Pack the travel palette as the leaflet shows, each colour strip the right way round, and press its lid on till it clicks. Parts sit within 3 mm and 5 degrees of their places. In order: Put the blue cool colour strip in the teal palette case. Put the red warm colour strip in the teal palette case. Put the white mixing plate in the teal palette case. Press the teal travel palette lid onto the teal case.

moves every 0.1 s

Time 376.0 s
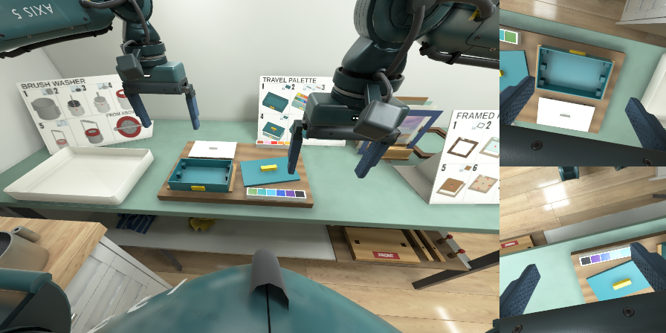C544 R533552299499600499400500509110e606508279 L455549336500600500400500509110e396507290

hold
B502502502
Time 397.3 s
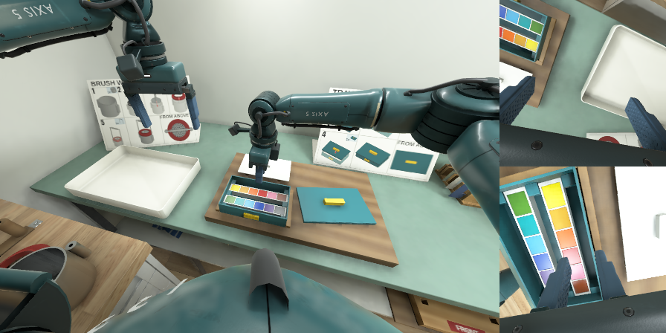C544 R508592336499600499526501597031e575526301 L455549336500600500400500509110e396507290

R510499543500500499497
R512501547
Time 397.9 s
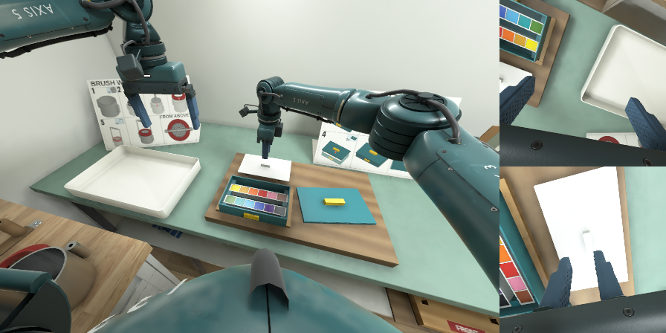C544 R514592362500600499526501597028e562531303 L455549336500600500400500509110e396507290

R503500512
R502500505
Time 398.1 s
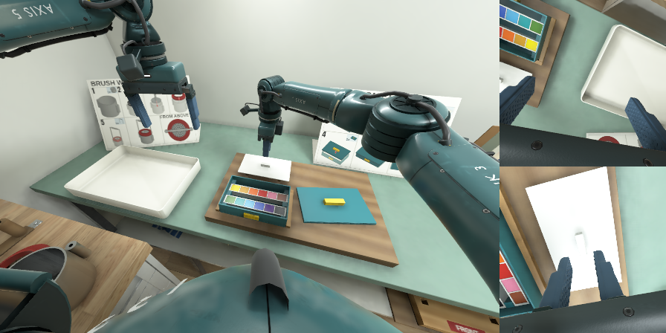C544 R515592364500600499526501597028e559532304 L455549336500600500400500509110e396507290

hold
hold
hold
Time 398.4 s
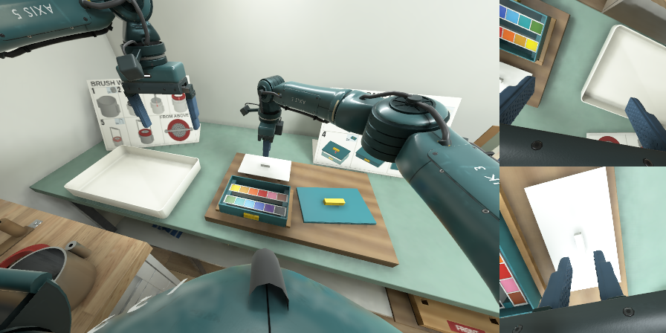C544 R515592365500600500526500597028e559532304 L455549336500600500400500509110e396507290

R499505499
R499512498
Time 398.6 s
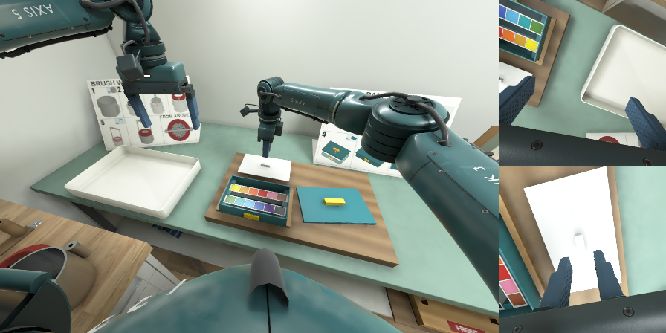C544 R514593364500600500526500597028e559532304 L455549336500600500400500509110e396507290

R499521498
R499526498501500500500
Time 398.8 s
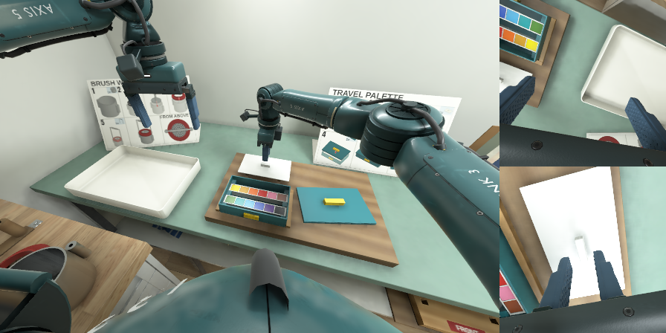C544 R514599364500600500526500597028e559534304 L455549336500600500400500509110e396507290

R499526498
R500522499
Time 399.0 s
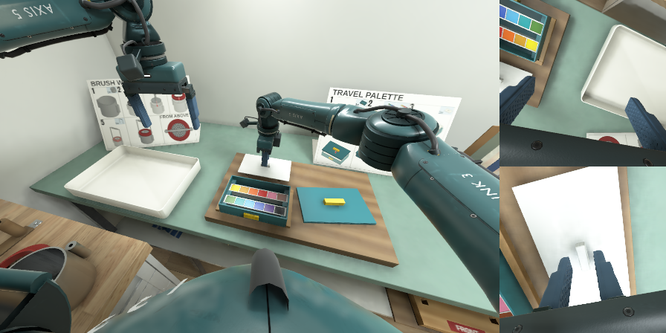C544 R514604363500600501526499597028e559537304 L455549336500600500400500509110e396507290

R500515500
R500509500
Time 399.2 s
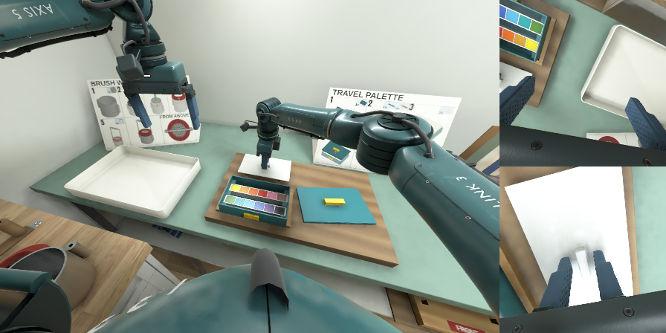C544 R514607363500600501526499597028e559539304 L455549336500600500400500509110e396507290

R500504500
hold
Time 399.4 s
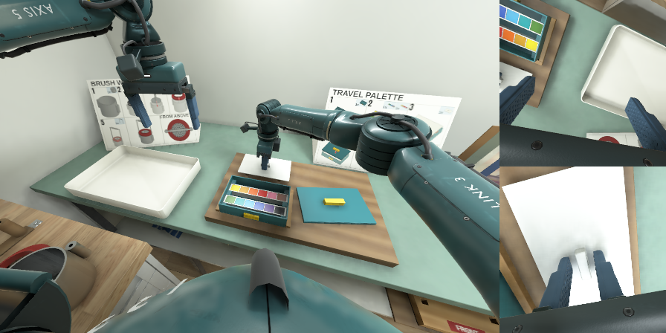C544 R514607363500600501526499596028e559539304 L455549336500600500400500509110e396507290

hold
R500500500500500500473
hold
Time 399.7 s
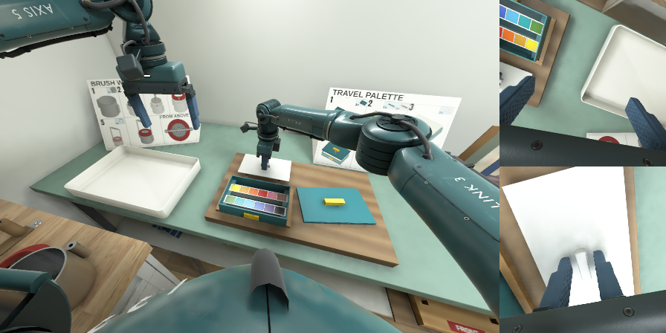C544 R514607363500600501526499597028e559539304 L455549336500600500400500509110e396507290

hold
hold
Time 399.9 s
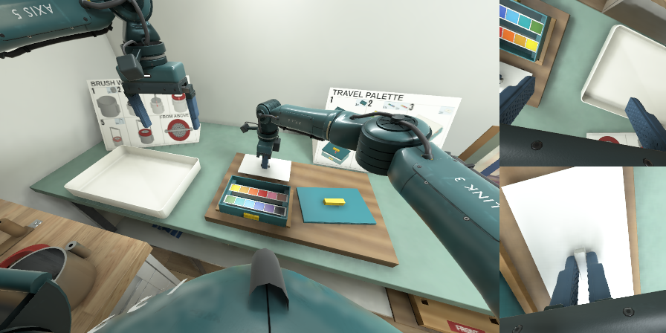C544 R514607363500600501526499597012e559539304 L455549336500600500400500509110e396507290

hold
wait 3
R500493500
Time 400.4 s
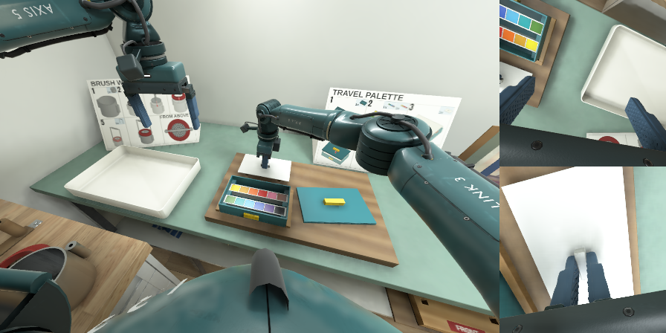C544 R514607363500600501526499597011e559539304 L455549336500600500400500509110e396507290

R500485500
R499475499
